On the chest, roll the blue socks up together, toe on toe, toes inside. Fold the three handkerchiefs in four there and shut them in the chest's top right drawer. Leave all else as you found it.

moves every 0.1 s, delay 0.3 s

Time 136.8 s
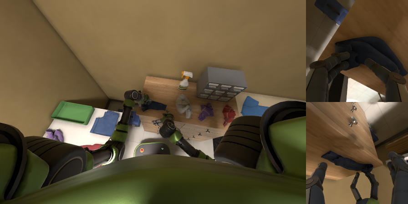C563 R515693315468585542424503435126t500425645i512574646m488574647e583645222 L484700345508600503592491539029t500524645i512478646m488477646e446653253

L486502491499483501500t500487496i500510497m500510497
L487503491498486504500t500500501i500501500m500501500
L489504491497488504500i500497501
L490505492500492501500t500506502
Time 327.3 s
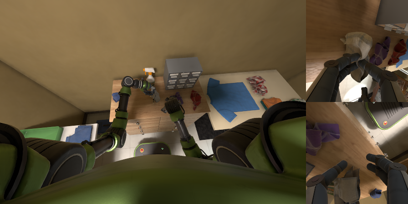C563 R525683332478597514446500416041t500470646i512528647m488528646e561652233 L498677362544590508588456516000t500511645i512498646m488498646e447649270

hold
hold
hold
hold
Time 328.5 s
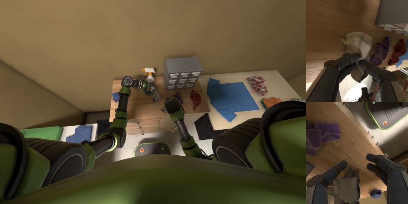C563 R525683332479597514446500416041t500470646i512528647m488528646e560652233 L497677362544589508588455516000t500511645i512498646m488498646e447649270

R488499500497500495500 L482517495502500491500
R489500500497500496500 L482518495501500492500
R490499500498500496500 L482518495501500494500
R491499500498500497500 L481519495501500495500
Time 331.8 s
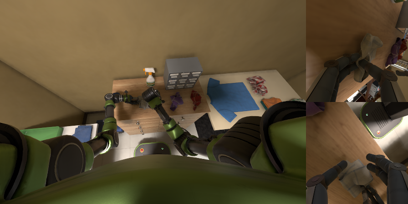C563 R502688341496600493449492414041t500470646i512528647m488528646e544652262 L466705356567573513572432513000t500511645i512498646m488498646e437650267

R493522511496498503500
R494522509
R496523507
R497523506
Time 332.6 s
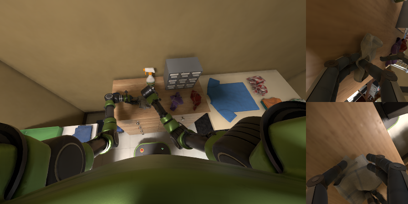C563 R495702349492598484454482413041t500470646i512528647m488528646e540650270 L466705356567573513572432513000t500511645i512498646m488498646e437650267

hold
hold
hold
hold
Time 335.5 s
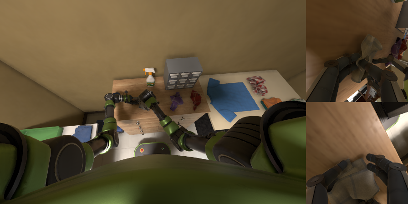C563 R492707344492599485454483413040t500471646i512528647m488528646e540651267 L466705356567573513572432513000t500511645i512498646m488498646e437650267

hold
Rt500501500 L502499500499500504500t500483492i500511494m500512493
L502499500498500508500t500499497i500495499m500495498
L503499500497500514500t500517501i500476501m500477501
L503499500496500519500t500524502i500470501m500471501
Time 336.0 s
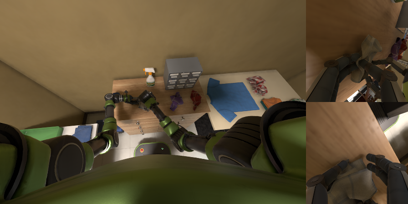C563 R491707343492599485454483413040t500471646i512528647m488528646e540651267 L466705356567573513572432513000t500511645i512498646m488498646e437650267

L504499500496500523500t500522502i500474501m500475501
L503499499496500524500t500511500i500487500
L503500499496500523500i500491500m500490500
Rt500499500 L502500499496500521500i500492500m500492500
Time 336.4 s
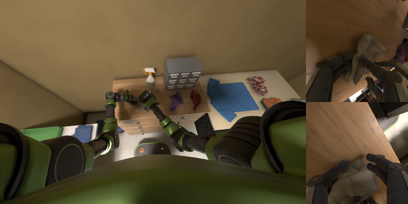C563 R491707343492599485454483413040t500471646i512528647m488528646e540651267 L466706356558581510580441514026t500523645i512480647m488480647e438650266

L502500500497500519500m500492500
L502500499497500517500
L503500499498500516500i500497501m500496501
L503499499498500514500i500501501m500500501
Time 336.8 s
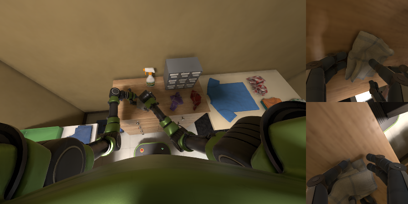C563 R491707343492599485454483413040t500472646i512528647m488528646e540651267 L466706356536593506592464516049t500534645i512468646m488468646e441651264

L502499500498500512500i500503500m500503500
L502499500498500510500i500503500m500504500
Rt500499500 L502500499498500508500
L502501499499500506500
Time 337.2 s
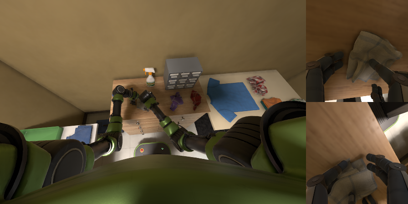C563 R491707343492599485454483413040t500471645i512528647m488528646e540651267 L467706356518598503597481517054t500534645i512464647m488463647e443651264

L502501499499500504500
L501501499500500503500
Rt500499500 L501501499500500502500
hold
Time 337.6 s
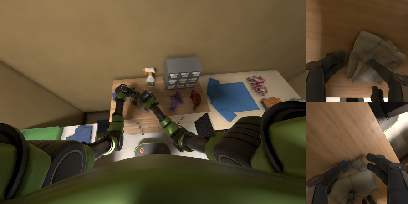C563 R491707343492598485454483413040t500471645i512528647m488528646e540651267 L467706356509600501598491517051t500534645i512467647m488466647e444651265

hold
hold
R500487499t500494500i500504500m500504500 L500487499t500505500i500496500m500496500
R501475499t500484500i500513500m500513500 L500474499t500510500i500490500m500490500
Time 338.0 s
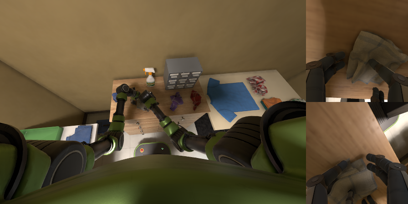C563 R491707343492598485454483413040t500471645i512528647m488528646e540651267 L467707356506600501598494517051t500534645i512467647m488467647e444651266

R503464498503499499500t500484500i500514500m500514500 L499464498500500501500i500491500m500491500
R508461498505499497500t500491500 L496461496500500502500
R518462497508499496500 L491462494499500503500
R527464496509500495500 L486464491499500504500
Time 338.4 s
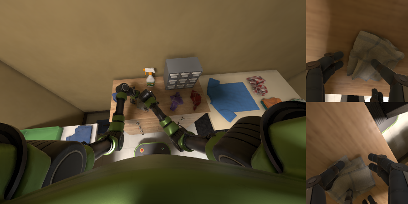C563 R491702343492599485454483413057t500461645i512535647m488535647e540651267 L467702356506600501598494517063t500541645i512461647m488461647e444651265

R536469496510500495500 L481468489
R538474496509500495500 L480474488499500503500
R530483497 L484483491
hold
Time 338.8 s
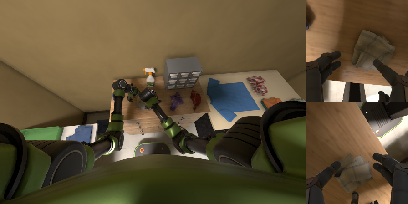C563 R497691342496600493454492412070t500456645i512542647m488542646e542652264 L464691354503600501598497517069t500544645i512457647m488458647e444651266

R507496499 L497496498500500501500
R502499499501500499500 L499498499
hold
hold
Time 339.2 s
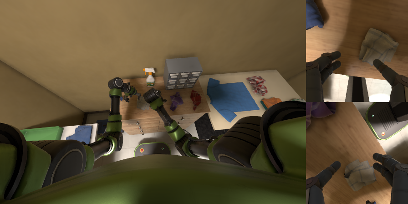C563 R505685342499600500454499411070t500456645i512542647m488542646e546653259 L459686352501600500598499517069t500544645i512457647m488457647e443651265

hold
R502502498500497500500t500504500i500496500m500496500 L513505491500502500500t500495500i500504500m500504500
R504506497500495500500t500512500i500488500m500488500 L526510485500505500500t500488500i500512500m500512500
R505510495500492500500t500512500 L536517479500507500500t500488500i500512500m500512500
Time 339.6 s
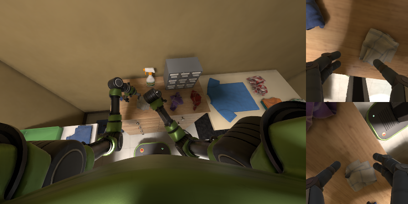C563 R506685342500600500454500411070t500456645i512542647m488542646e547653259 L459685352500600500598500517069t500544645i512457647m488457647e443651265

R506513493500491500500t500506499i500496499m500496499 L537521477500508500500t500488500i500512500m500512500
R507516491500489500500t500502500i500497500m500498500 L533526478500508500500t500489500i500512500m500512500
R507519490500488500500t500505499i500495499m500496499 L526529482500508500500t500495499i500504499m500505499
R506521489500486501500t500514497i500488498m500489498 L518531486500507500500t500498500i500502500m500503500
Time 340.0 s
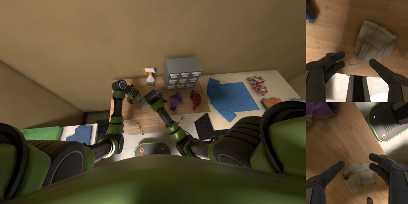C563 R507687341500600500459500409049t500466645i512532647m488533647e548653257 L466689348500600500599500512048t500533645i512468647m488468647e444652262

R505521489500486501500t500503500i500497500m500498500 L511530490500506499500t500497499i500503499m500503499
R504515491t500496501i500503500m500502501 L506522493t500488497i500510498m500509498
R502509494500494500500t500493502i500506501 Lt500499500i500501500m500501500
Lt500493498i500506499m500507499
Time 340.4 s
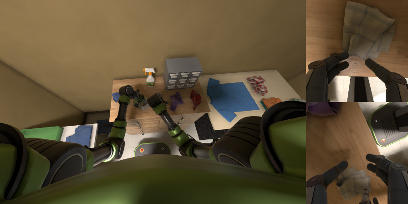C563 R508693339500600500469500405039t500472644i512527646m488529645e551654253 L474697343500600500600500505034t500526645i512474646m488475646e445653257

Lt500504502i500498501m500498501
hold
hold
L500504500
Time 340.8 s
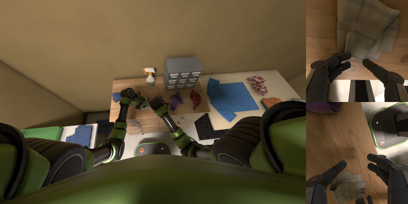C563 R509697337500600500478500402044t500469645i512530646m488530646e554654249 L475702341501600500600499502021t500519643i512480645m488481645e445653256

L500509501
L500513502
L500514502
L500510501
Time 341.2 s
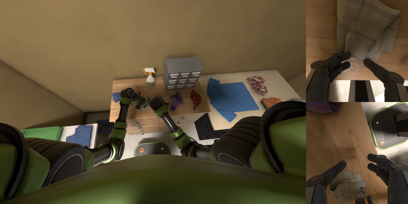C563 R509697337500600500478500402045t500469646i512530646m488530646e554654249 L475703341501600500600499502027t500523645i512478646m488479646e445653256

hold
L500502499
hold
hold
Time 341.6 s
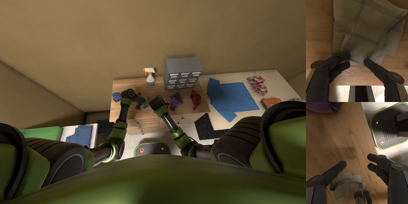C563 R509697337500600500478500402045t500469646i512530646m488530646e554654249 L475707342501600500600499502028t500523645i512478646m488478646e446653256

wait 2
L500500499
L500501499
L500502499
L500502499
L500502499
Li500499501
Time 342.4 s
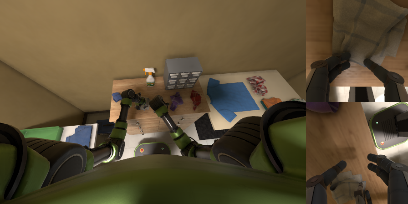C563 R509697337500600500478500402045t500469646i512530646m488530646e554654249 L475708342501600500600499502028t500523645i512478646m488478646e446653256

L500501499
hold
L500501499500500500500
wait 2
Lt500495500i500504501m500504500
hold
Lt500495500i500504500m500504500
Lt500495500i500505500m500504500
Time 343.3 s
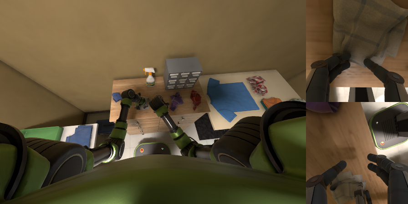C563 R509697337500600500478500402045t500469646i512530646m488530646e554654249 L475708342500600500600500502027t500523645i512479646m488478646e446653256

Lt500495500i500505500m500504500
Lt500495500m500504500
Lt500495500i500504500m500504500
Lt500495500i500504500m500504500
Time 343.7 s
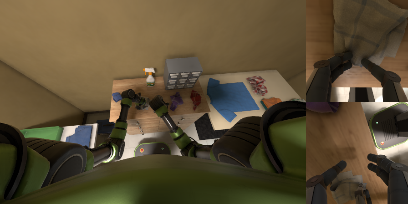C563 R509697337500600500478500402045t500469646i512530646m488530646e554654249 L475708342500600501600500502016t500517645i512483646m488483646e446653256

Lt500495500i500504500m500504500
Lt500495500i500504500m500504500
Lt500495500i500504500m500504500
Lt500495500i500504500m500504500
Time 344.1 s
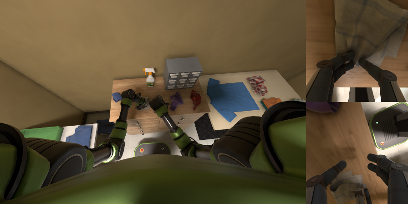C563 R509697337500600500478500402045t500469646i512530646m488530646e554654249 L475708342501600501600499502007t500512646i512487646m488487646e446653256

Lt500495500i500505500m500505500
Lt500497500i500505500m500505500
L500501499t500499499i500501499m500507499
Li500501499m500508499
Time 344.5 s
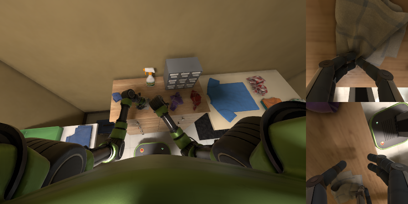C563 R509697337500600500478500402045t500469646i512530646m488530646e554654249 L475708342501600501600499502000t500507646i512490647m488491647e446653256

Lt500496498i500503499m500504498
Lt500487495i500509497m500508496
Lt500480490i500514494m500514492
Lt500476486i500518492m500518490
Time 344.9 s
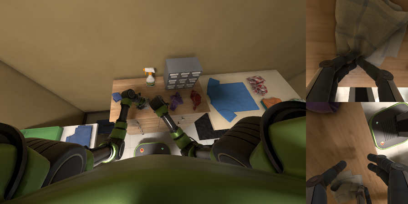C563 R509697337500600500478500402045t500469646i512530646m488530646e554654249 L475708342501600500600499502000t500508647i512490647m488494648e446653256

Lt500478487
hold
Li500515493
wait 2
L499497498
L498493498
L497488497
L497485498
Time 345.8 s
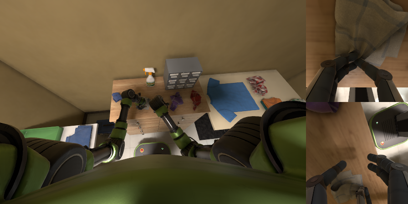C563 R509697337500600500478500402045t500469646i512530646m488530646e554654249 L475708342501600500600499502000t500504645i512493646m488494647e445653256

L497484498
L497484498
L497485498
L497487498
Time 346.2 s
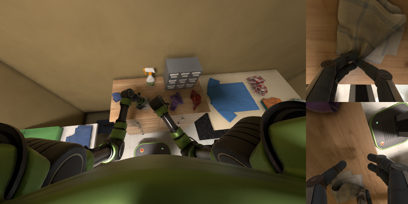C563 R509697337500600500478500402045t500469646i512530646m488530646e554654249 L474705342501600500600499502000t500504645i512493646m488494647e445653255

L498490498
hold
hold
hold
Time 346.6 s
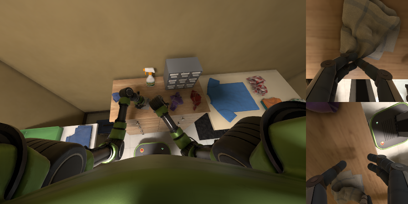C563 R509697337500600500478500402045t500469646i512530646m488530646e554654249 L473701341501600500600499502000t500504645i512493646m488494647e445653255

hold
R491500497499500500500 L499496499
R481500494496499501500 L498493499500499500500
R472501493494499501500 L496489499
R468501493493498502500 L493488498500498501500
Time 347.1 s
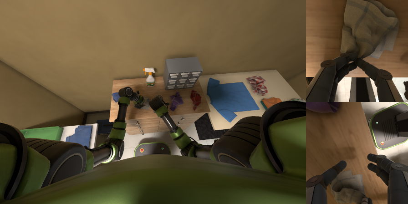C563 R509697337500600500478500402045t500469646i512530646m488530646e554654249 L473699341501600500600499502000t500504645i512493646m488494647e445653255

R467502495492498502500 L490487498500498501500
R469504496492498502500 L487487497500498501500
R471505497492498502500 L484488496500498500500
R474506499492499502500 L482488496500498500500
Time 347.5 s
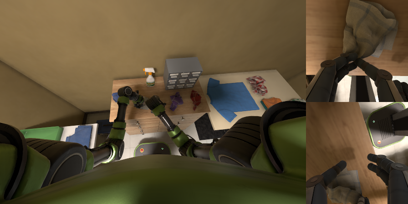C563 R502697335499600495479495402045t500469646i512530646m488530646e551654253 L472697341501600500600499503000t500504645i512493646m488494647e445653255

R477509501 L478488495500497500500
R480512504 L474488494
R484514505 L471491493500496501500
R490515504 L470494493500496501500
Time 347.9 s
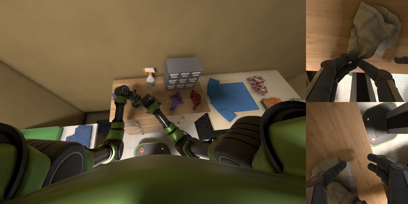C563 R493699334497599486482486403045t500469646i512530646m488530646e546653259 L467693340500600500600500505000t500504645i512493646m488494647e444653254

R495514502 L471499493500496500500
R498513500 L475502493500496500500
R500509500 L483502495
hold
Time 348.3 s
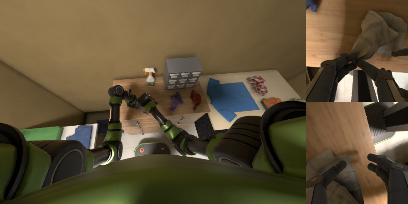C563 R488702335497598483482483403045t500469646i512530646m488530646e542652262 L460690339500600500600500508000t500504645i512493646m488494647e443653253

R501502499 L497500498
hold
hold
hold
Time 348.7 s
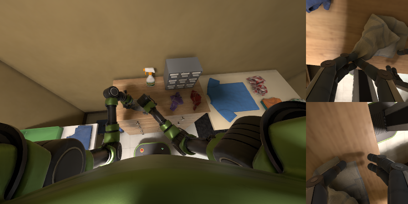C563 R487706336496598483482483403045t500469646i512530646m488530646e542652263 L452690337500600500599500512000t500504645i512493646m488494647e443653251

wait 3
R498495500500498500500
R495491500500496500500
R490492501500495500500
R487496501500494500500
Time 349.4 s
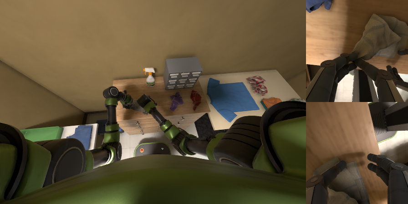C563 R487707336496599483482483403045t500469645i512530646m488530646e542652263 L452691337500600500599500512000t500504645i512493646m488494647e443653251

R488503501
R492507501500497500500
R497507500
hold
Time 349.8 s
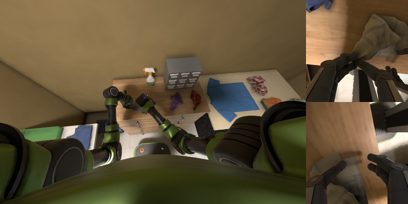C563 R484705336497599483486483402045t500469646i512530646m488530646e541652264 L452691337500600500599500512000t500504645i512493646m488494647e443653251

hold
hold
hold
hold
hold
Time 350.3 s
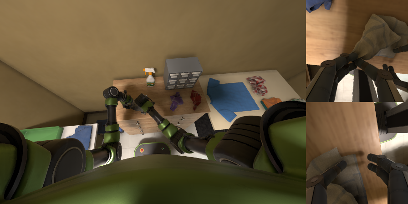C563 R482706337498599483489483402044t500469645i512530646m488530646e539651265 L452691337500600500599500512000t500504645i512493646m488494647e443653251

Rt500498500
hold
Rt500498501
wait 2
R507502496499499500500 L505500497500499500500
R514502493 L509501495500498500500
R521502489499498500500t500498500 L513501492
R525502487499498500500 L515501490500497500500
R526502485499497500500 L517501489500497500500
R527502484499497500500t500498501 L518501488500497500500
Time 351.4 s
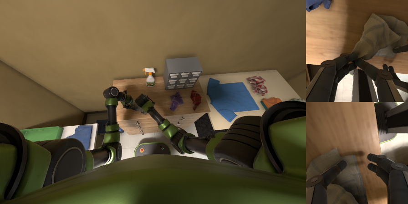C563 R483706336498599483489483402044t500469646i512530646m488530646e541652264 L453691337500600500599500513000t500504645i512493646m488494647e443653250

R528502483499497499500 L518501488500497500500
R528502482499497499500 L518501487500497500500
R528502481499497499500 L518501487500496500500
R527502480499497499500 L518502486500496500500
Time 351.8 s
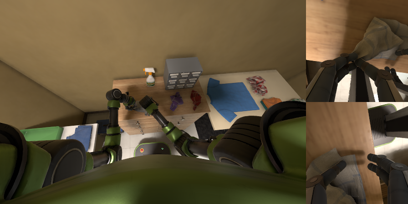C563 R490706333498599483492483402045t500468645i512530646m488530646e546653259 L457691334500600500599500516000t500504645i512493646m488494647e443654247

R526502479499497500500 L518502486500496500500
R525502478499496500500t500499500 L517502485500496500500
R524502478499496500500t500501500 L517501485
R523502478499496499500 L516502485500497500500
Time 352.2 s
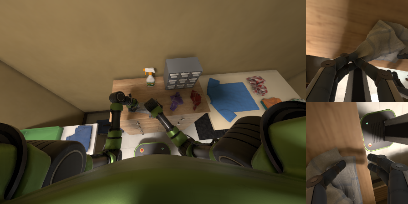C563 R498706328499599483496483402046t500467646i512530646m488530646e552654252 L463692330500600500598500520000t500504645i512493646m488494647e444654242

R521502479499497499500 L515501486500497500500
R518502481 L512501487501497500500
R513502486499498500500 L508501490
R508502491
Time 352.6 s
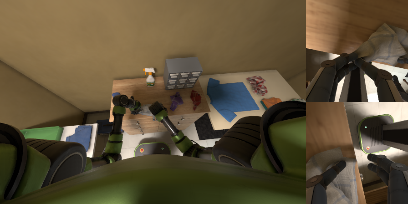C563 R505706322499599483500483401045t500468646i512530646m488530646e557654245 L468693326500600500597500523000t500504645i512493646m488494647e443654237

Lm500517492
hold
hold
hold
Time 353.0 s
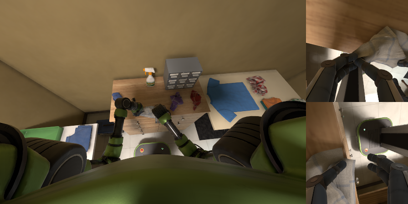C563 R510706317500599483502483401045t500468646i512530646m488530646e561653240 L471693323500600500597500526000t500504645i512493646m488495647e442654234

R502502495501501499500t500494500i500505500m500505500 L501499499
R502501493503501499500
R501499492508500500500t500493500
R499497494513500500500
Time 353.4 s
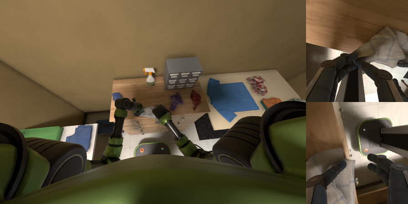C563 R510706317500599483503483401045t500468646i512530646m488530646e561653239 L471693322500600500597500526000t500504645i512493646m488495647e442654234

R498495496517500500500t500496500
R497494497519500500500t500499500
R496495498520500501500t500502500
R496498498521500501500t500503500
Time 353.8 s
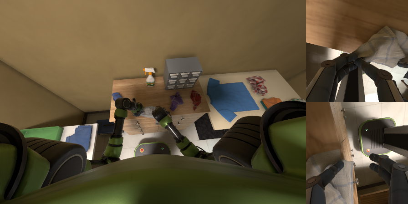C563 R510706316500599488502488401055t500463645i512535646m488535646e564652236 L472693322500600500597500526000t500504645i512493646m488495647e442654234

R496501498522500501500
R496504498522499501500
R496506498522499501500
R495507499523499501500
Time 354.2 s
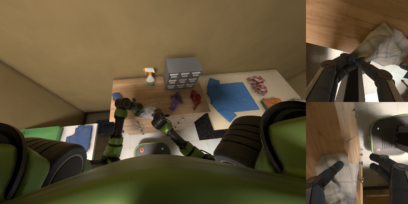C563 R509705316500599511502511401055t500462645i512535646m488535646e572651232 L472693322500600500597500526000t500504645i512493646m488495647e442654234

R495507499523500501500
R496506499523500501500
R496506500522500501500
R497506500522500501500
